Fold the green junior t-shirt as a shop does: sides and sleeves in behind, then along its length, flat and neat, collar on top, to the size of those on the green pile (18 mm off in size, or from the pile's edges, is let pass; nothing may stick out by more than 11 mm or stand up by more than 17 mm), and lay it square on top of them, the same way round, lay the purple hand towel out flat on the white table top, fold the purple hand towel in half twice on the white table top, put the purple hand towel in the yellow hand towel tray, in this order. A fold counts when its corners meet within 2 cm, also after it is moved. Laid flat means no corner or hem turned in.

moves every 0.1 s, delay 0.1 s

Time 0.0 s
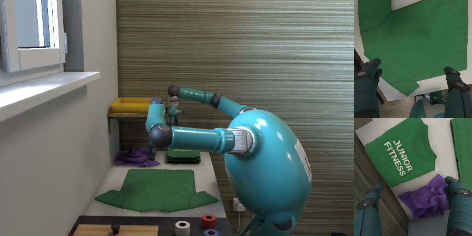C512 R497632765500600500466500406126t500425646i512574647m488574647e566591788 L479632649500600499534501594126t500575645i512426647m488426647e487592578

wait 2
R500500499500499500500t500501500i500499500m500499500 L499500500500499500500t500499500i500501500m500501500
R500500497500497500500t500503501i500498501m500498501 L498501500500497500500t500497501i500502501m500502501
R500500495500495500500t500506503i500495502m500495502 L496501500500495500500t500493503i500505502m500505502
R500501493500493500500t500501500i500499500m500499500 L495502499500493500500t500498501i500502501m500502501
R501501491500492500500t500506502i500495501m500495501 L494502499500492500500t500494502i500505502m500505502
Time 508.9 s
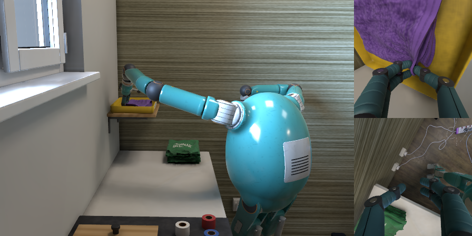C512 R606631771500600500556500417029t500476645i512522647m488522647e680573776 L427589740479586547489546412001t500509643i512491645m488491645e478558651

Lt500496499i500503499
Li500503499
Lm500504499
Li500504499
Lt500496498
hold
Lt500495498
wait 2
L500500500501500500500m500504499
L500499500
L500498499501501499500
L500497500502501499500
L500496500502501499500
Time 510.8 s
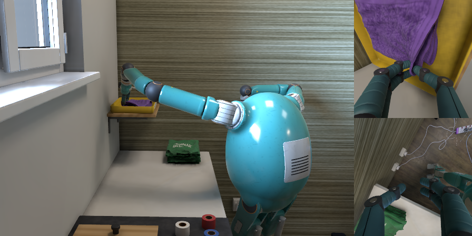C512 R606631771500600500556500417029t500476645i512522647m488522647e680573776 L427586740482582554488552416000t500509644i512491645m488492646e477558649

L501495498504501498500
L501495498505501498500
L501495498505501498500
L501496497505501498500i500504498m500505498
L502496496505501497500
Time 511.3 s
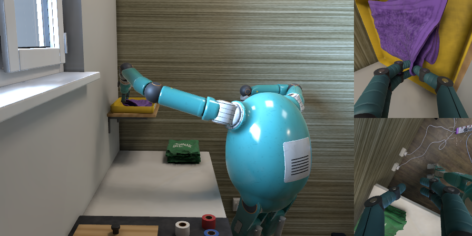C512 R606631771500600500556500417029t500476645i512522647m488522647e680573776 L427583739485578561489560421000t500509644i512491646m488492646e477559645

L502497495505501497500
L502497495505501498500
L502498495504501498500i500504499
L502498495504501497500
L502498495504501497500
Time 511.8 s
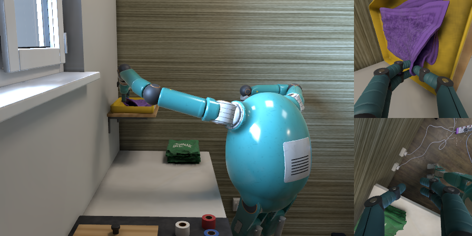C512 R606631771500600500556500417029t500476645i512522647m488522647e680573776 L429582737490573568490567427000t500509644i512491646m488492646e475560638

L502499494504500498500
L503500495504500498500
L502500495504501498500
L502500495504501498500
L502500495503500498500t500495498
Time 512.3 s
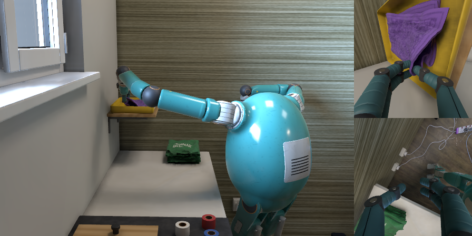C512 R606631771500600500556500417029t500476645i512522647m488522647e680573776 L430581734494567574493573432000t500509644i512491646m488492646e475562632

L503501494503500498500
L503500494503500498500
L502500494502500498500i500505498
L502500495502500498500
L503500496502501498500
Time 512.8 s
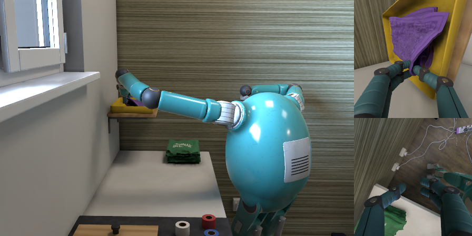C512 R606631771500600500556500417029t500476645i512522647m488522647e680573776 L431581731496564577495577436000t500509644i512491646m488492646e475562627

L502500495502501498500
L502501496502500499500
L501500497
hold
hold
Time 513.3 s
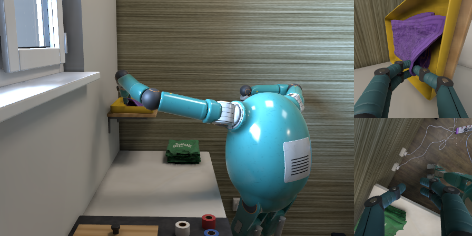C512 R606631771500600500556500417029t500476645i512522647m488522647e680573776 L432581729498561579497579439000t500509644i512491646m488492646e476563624

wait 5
L500500501
L500500502
L499500503499500499500
L499500504
L499501505499500500500
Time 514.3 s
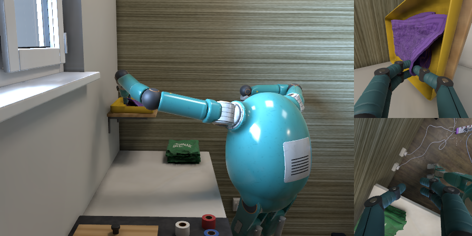C512 R606631771500600500556500417029t500476645i512522647m488522647e680573776 L432581730498562579497579438000t500509644i512491646m488492646e475563625

L499500506498500500500
L499500506
L499500506499500500500
L498501505498500500500
L498500505
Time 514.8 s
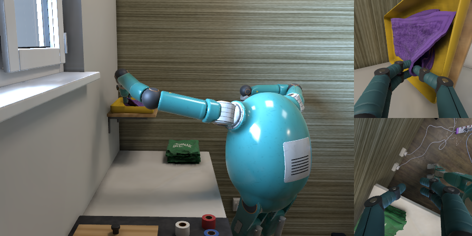C512 R606631771500600500556500417029t500476645i512522647m488522647e680573776 L432581733498564577497577436000t500509644i512491646m488492646e475563629

L499500505498499500500
L499501505
L499500505499500500500
L499500504
hold
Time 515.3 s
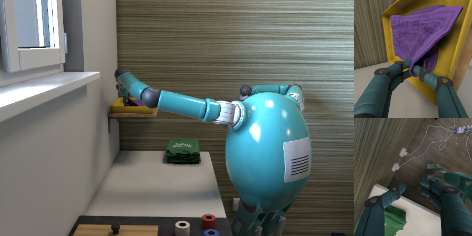C512 R606631771500600500556500417029t500476645i512522647m488522647e680573776 L431581736498566575498575434000t500509644i512492646m488492646e475563635

L499500501
hold
hold
hold
L500500500499500500500
L499500500
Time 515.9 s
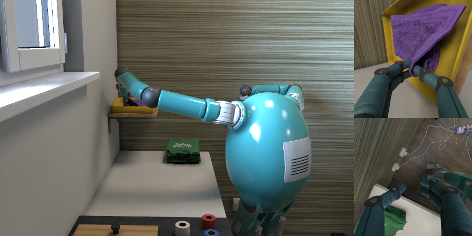C512 R606631771500600500556500417029t500476645i512522647m488522647e680573776 L431582737498566575498575434000t500509644i512492646m488492646e475563635

L498501500499500501500
L497502499
L497502499499500502500
L496503500498500502500
L496503500498500502500
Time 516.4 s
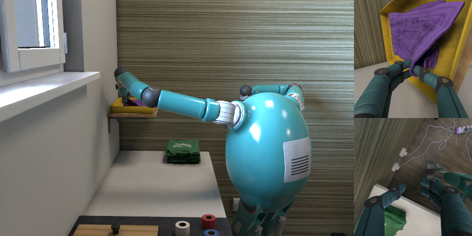C512 R606631771500600500556500417029t500476645i512522647m488522647e680573776 L429582736497568574496574432000t500509644i512492646m488492646e475562636

L496504500498500502500
L497504499498499502500
L498504499498499502500
L499503499498500502500
L500504500498500501500
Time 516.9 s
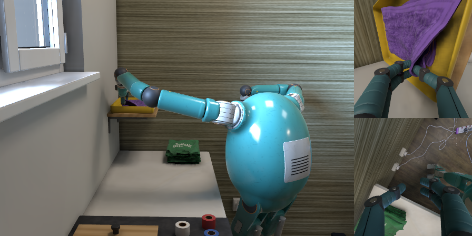C512 R606631771500600500556500417029t500476645i512522647m488522647e680573776 L427584736494570571494571429000t500509644i512492646m488492646e475562637

L500505500498500501500
L500506500498500501500
L500506499498500501500
L500505499498500501500
L500504499498500500500
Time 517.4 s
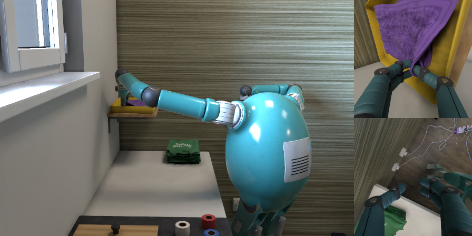C512 R606631771500600500556500417029t500476645i512522647m488522647e680573776 L428587736493573568493568427000t500509644i512492646m488492646e475562637

L500500500500500500500t500495498
hold
hold
hold
hold
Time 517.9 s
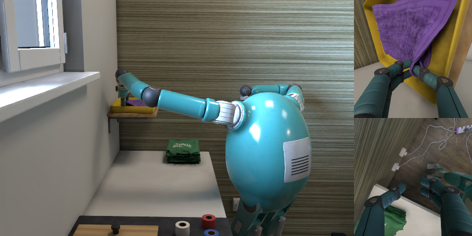C512 R606631771500600500556500417029t500476645i512522647m488522647e680573776 L428587735492573568492567426000t500508644i512492646m488492646e475562637

hold
L500500500499499500500
Lt500498499i500502499m500502499
L500499501499500500500t500502501i500498501m500498501
L500499501498500500500t500504502i500497501m500496501
L500499501498500500500t500506502i500495501m500494501
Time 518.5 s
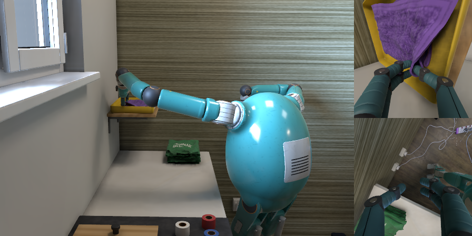C512 R606631771500600500556500417029t500476645i512522647m488522647e680573776 L427587735492575566493565425002t500510645i512490646m488491646e475562639

L500498502497500501500t500505501
L500498502496499501500t500505500i500496500m500496500
L501499502496499501500
L500499502496499502500t500503500i500496500m500497500
L500498502496499501500t500502500i500497500
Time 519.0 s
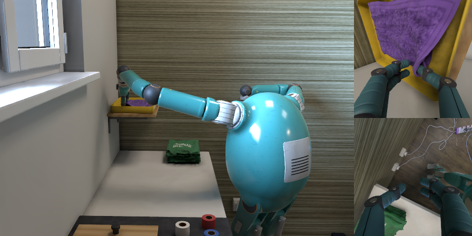C512 R606631771500600500556500417029t500476645i512522647m488522647e680573776 L427586736489579561493560421015t500517646i512485647m488485647e476560642

L500498502496499501500t500503500i500496500m500496500
L501498502496500501500
L501499501495500502500t500504500i500496500m500495500
L500499501495499502500
L500498501496499502500t500506500i500495500m500495500
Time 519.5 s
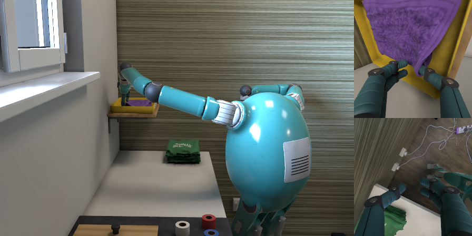C512 R606631771500600500556500417029t500476645i512522647m488522647e680573776 L428585737487583554492554416023t500520646i512481647m488481647e477558646

L501499500496499502500t500504500i500496500m500496500
L501499500496499502500t500505500i500494500m500495500
L501499500496499502500t500504500m500495500
L500499500496499502500t500505500i500494500m500494500
L500498500496500502500t500505500i500495500m500495500
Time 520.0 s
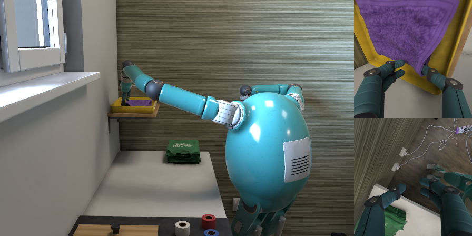C512 R606631771500600500556500417029t500476645i512522647m488522647e680573776 L428585737483586548492547412036t500527646i512474647m488474647e478556649

L501498500496500502500t500505500i500495500m500495500
L502497500497499502500t500506500i500494500m500494500
L501495499498499502500t500505500i500495500
L501495498498500502500t500506500i500494500m500494500
L501497499498500502500t500505500i500495500m500495500
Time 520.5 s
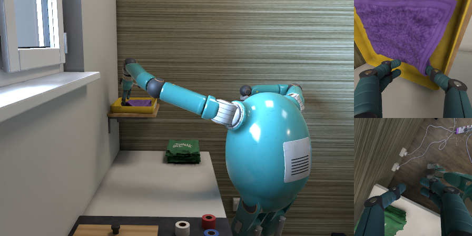C512 R606631771500600500556500417029t500476645i512522647m488522647e680573776 L428583736479588543491542410051t500535646i512466647m488466647e479554652

L500498499
hold
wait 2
L500499500
L501498499t500501500i500499500
L501496498
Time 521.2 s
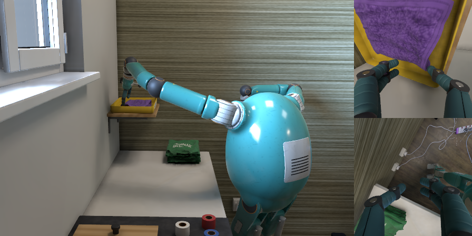C512 R606631771500600500556500417029t500476645i512522647m488522647e680573776 L428582736478588541491540409059t500539646i512462647m488462647e479553652

L501495497m500499500
L502494496500500499500
L503494496t500501500i500499500
L504493497500500499500m500499500
L505493499500500498500t500501500
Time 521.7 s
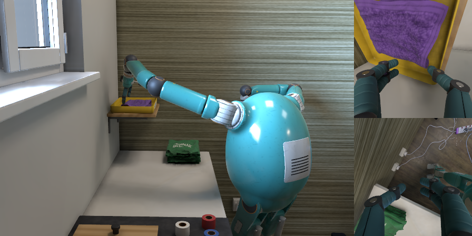C512 R606631771500600500556500417029t500476645i512522647m488522647e680573776 L429579734479588542491541409061t500539646i512462647m488462647e479552651

L508494500500500497500i500499500m500499500
L510495501500500497500t500501500m500499500
L511495501499500497500i500499500
L512495502499500497500t500501500i500499500m500498500
L513496502500500497500
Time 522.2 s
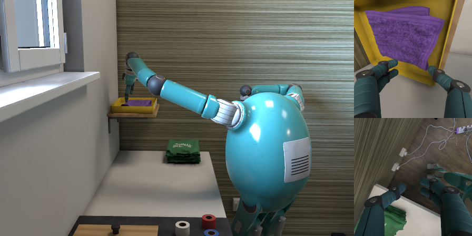C512 R606631771500600500556500417029t500476645i512522647m488522647e680573776 L434576734483590541493541409063t500541646i512461647m488461647e480551651

L512497502500500498500i500499500m500499500
L507498501
hold
hold
L500500500
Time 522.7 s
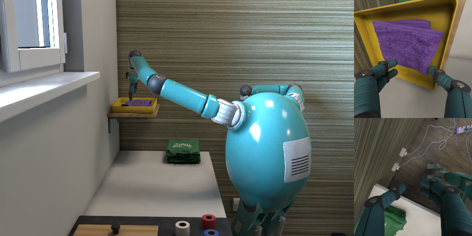C512 R606631771500600500556500417029t500476645i512522647m488522647e680573776 L438574735485590541494541409064t500541646i512460647m488460647e480550650

L501500500500500499500
L505500500499501498500
L510500501499501497500
L512500503500500497500
L511500503500500497500
L511501503500500497500
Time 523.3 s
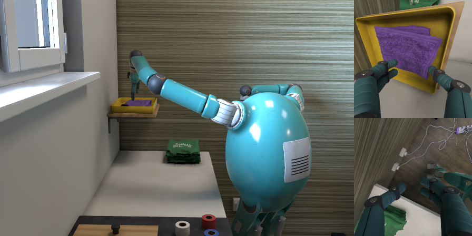C512 R606631771500600500556500417029t500476645i512522647m488522647e680573776 L443574736490591541495540409064t500541646i512460647m488460647e480550651

L511501504500500497500
L511501504500500497500
L511501504500500497500
L510502504500500497500
L508502504
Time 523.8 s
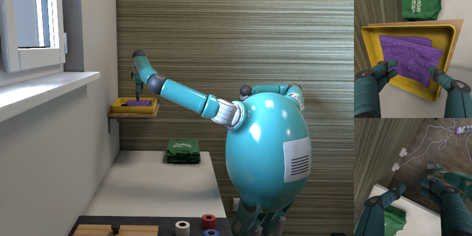C512 R606631771500600500556500417029t500476645i512522647m488522647e680573776 L449575738495591541498541409064t500541646i512460647m488460647e480550651

L507502503500500498500
L505501502
L503501501500500499500
L502500501
hold
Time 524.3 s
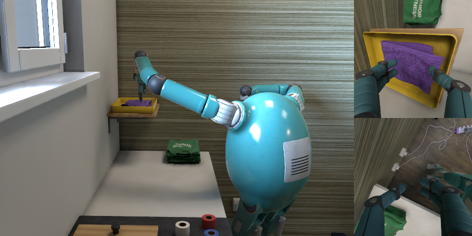C512 R606631771500600500556500417029t500476645i512522647m488522647e680573776 L452576739497591541499541409064t500541646i512460647m488460647e480550652

hold
L500500500
hold
Lt500501500i500499500m500499500
hold
L500501500t500503500i500497500m500498500
L499502500499500500500t500502500m500498500
L499503501t500504500i500496500m500496500
L500503501498500501500
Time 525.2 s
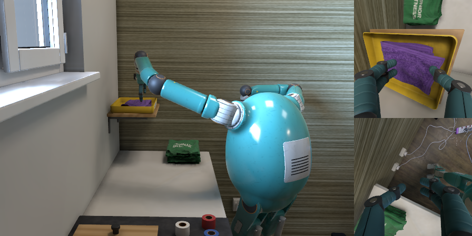C512 R606631771500600500556500417029t500476645i512522647m488522647e680573776 L452576739497592540499540408068t500543646i512458647m488459647e480550652

L500504501498500501500t500504500i500496500m500496500
L500504501498500501500t500505500i500495500m500495500
L499505502497500501500
L499505502497500501500t500506500i500494500m500494500
L500505502497500501500t500504500i500496500m500496500
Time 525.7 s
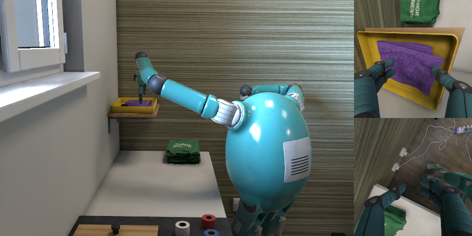C512 R606631771500600500556500417029t500476645i512522647m488522647e680573776 L451578740496593536498536407079t500549646i512453647m488453647e481550654

L500505502497500501500t500507500i500493500m500493500
L500505502498500501500t500503500i500497500m500497500
L499505502498500501500t500507500i500493500m500493500
L499506502497500501500t500502500i500498500m500498500
L500505502t500506500i500493500m500493500
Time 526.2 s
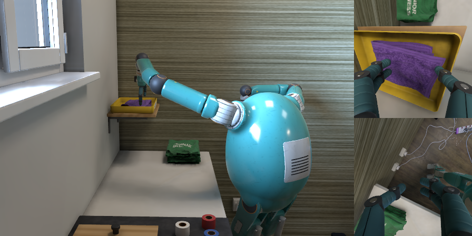C512 R606631771500600500556500417029t500476645i512522647m488522647e680573776 L451581741494595531498531405095t500557646i512445647m488445647e482551658

L501505503498500500500t500502500i500497500m500497500
L500505503498499501500t500506500i500494500m500494500
L500505503498499501500t500503500i500497500m500497500
L500505502498500501500t500506500i500495500m500494500
L500505502t500503500m500497500
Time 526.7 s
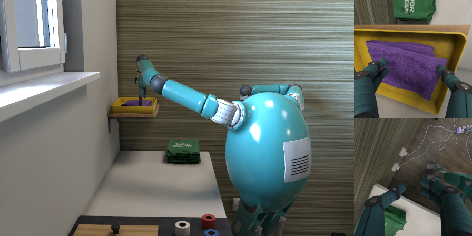C512 R606631771500600500556500417029t500476645i512522647m488522647e680573776 L451584742493596528498528404106t500562646i512439647m488439647e483551660

L500505503498500500500t500504500i500495500m500495500
L500504503t500503500
L500503502499500500500t500503500i500497500
L500502501499500501500m500498500
L500502501
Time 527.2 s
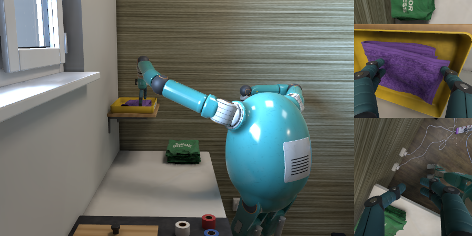C512 R606631771500600500556500417029t500476645i512522647m488522647e680573776 L451586743492597525498525403119t500568646i512433647m488433647e483552663

hold
hold
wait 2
L499501500
L499502500
L500503500
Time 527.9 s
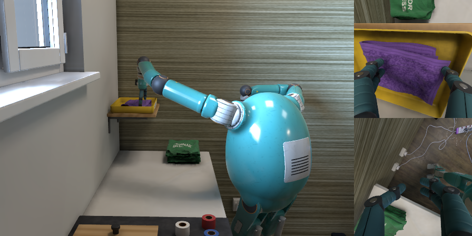C512 R606631771500600500556500417029t500476645i512522647m488522647e680573776 L451587744492597524498524403120t500569646i512432647m488431647e483552663

L500503500
L500502500
L500502500
L500502500
L500502500499499499500
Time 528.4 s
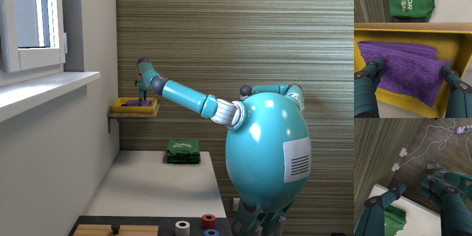C512 R606631771500600500556500417029t500476645i512522647m488522647e680573776 L451588744492597525498524403120t500569646i512432647m488431647e483553663

L500502500
L501502501500500500500
L500502500
L500502500
L500503500
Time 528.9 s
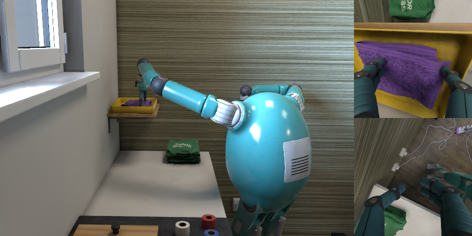C512 R606631771500600500556500417029t500476645i512522647m488522647e680573776 L451589744492597524498524403120t500569646i512432647m488431647e483553663

L500503500
L500500500t500501499
hold
hold
hold
hold
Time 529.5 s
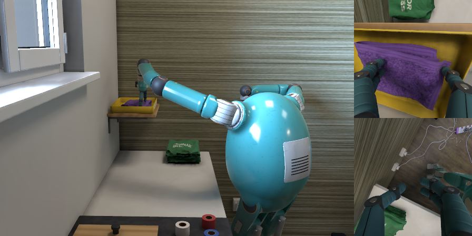C512 R606631771500600500556500417029t500476645i512522647m488522647e680573776 L451590744492597524498524403121t500569645i512432647m488431647e483553663

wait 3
L500500500
L502500500
L503500500
L504500500t500500501
L504500500
L504500500
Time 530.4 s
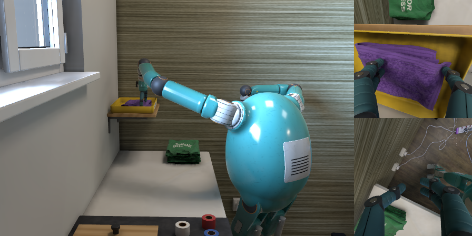C512 R606631771500600500556500417029t500476645i512522647m488522647e680573776 L452590744492597524498524403121t500570645i512432647m488431647e483553663

L504500500t500499500
L504500500
L504500501
L504500501
L505500500
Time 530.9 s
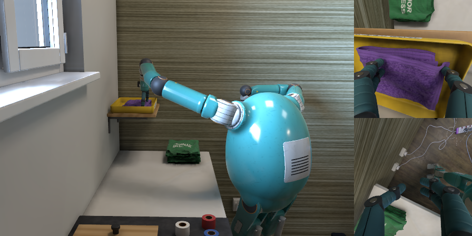C512 R606631771500600500556500417029t500476645i512522647m488522647e680573776 L454589744492597524498524403120t500569646i512432647m488431647e483553662

L504500500
L503500500
L502501500
hold
L501500500t500501500
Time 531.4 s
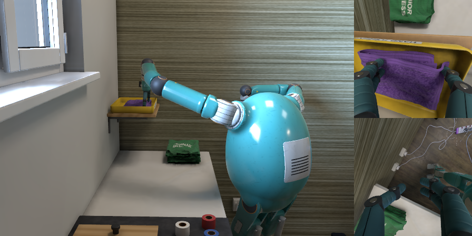C512 R606631771500600500556500417029t500476645i512522647m488522647e680573776 L456589744492597524498524403120t500569646i512432647m488431647e482553661

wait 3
L500500500
L500498500
L500496500
L500494500500501500500
L499492500
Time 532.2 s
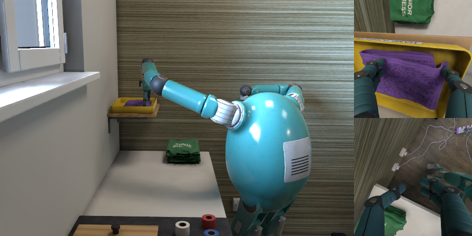C512 R606631771500600500556500417029t500476645i512522647m488522647e680573776 L457588744492597524498524403121t500570646i512432647m488431647e483552661

L499490501500501500500t500499500i500499500m500499500
L499490501500501500500t500496501i500502501m500502501
L498491501501502501500t500497500i500503500m500503500
L497491501501502501500t500498500i500501500m500501500
L497491501500502500500t500496501i500503501m500503501
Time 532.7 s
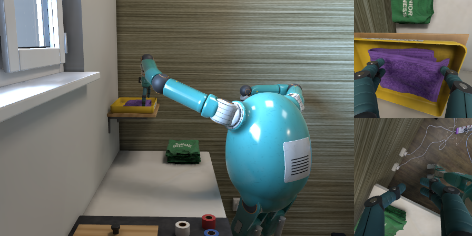C512 R606631771500600500556500417029t500476645i512522647m488522647e680573776 L456583744492597525495525403116t500566646i512434647m488433647e484550663

L497491503500502500500t500497499i500503499m500503499
L496491503500502501500m500503499
L495491503500502501500t500498499m500502499
L494492504501502501500t500498500i500504500m500504500
L494494503501502501500t500497500i500504500m500505500
